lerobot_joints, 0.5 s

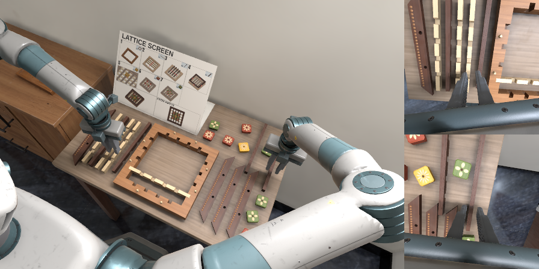R joints -65 134 35 94 -71 54 -147, 617 -409 59, 0 0 -100, -1 -100 0, 25. L joints 98 37 -112 135 -98 73 -70, 421 150 75, 0 0 -100, 21 -98 1, 19. Torso joints 703. Base. Camera 98 -303 940, 51 18 -84, 41 -91 5
{"right_j1.pos": -64.6, "right_j2.pos": 133.8, "right_j3.pos": 35.0, "right_j4.pos": 93.8, "right_j5.pos": -71.2, "right_j6.pos": 54.5, "right_j7.pos": -146.5, "right_grip.pos": 19, "left_j1.pos": 97.8, "left_j2.pos": 37.4, "left_j3.pos": -111.8, "left_j4.pos": 135.4, "left_j5.pos": -98.4, "left_j6.pos": 73.4, "left_j7.pos": -69.8, "left_grip.pos": 15, "t1.pos": 702.6, "forward.pos": 0.0, "left.pos": 0.0, "turn_left.pos": 0.0}

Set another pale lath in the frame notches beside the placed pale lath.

{"right_j1.pos": -64.7, "right_j2.pos": 133.8, "right_j3.pos": 35.0, "right_j4.pos": 93.7, "right_j5.pos": -71.3, "right_j6.pos": 54.3, "right_j7.pos": -146.5, "right_grip.pos": 19, "left_j1.pos": 97.0, "left_j2.pos": 43.2, "left_j3.pos": -114.7, "left_j4.pos": 135.2, "left_j5.pos": -101.0, "left_j6.pos": 72.5, "left_j7.pos": -88.2, "left_grip.pos": 15, "t1.pos": 703.6, "forward.pos": 0.0, "left.pos": 0.0, "turn_left.pos": 0.0}
